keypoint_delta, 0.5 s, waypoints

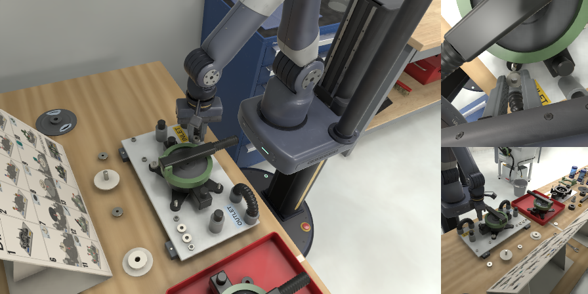R 20 668 637, 1 100 0, -98 1 -21, 20. Base. Camera 740, 10 74 67, 99 -13 0

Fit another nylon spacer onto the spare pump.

R502522501495501498505501500
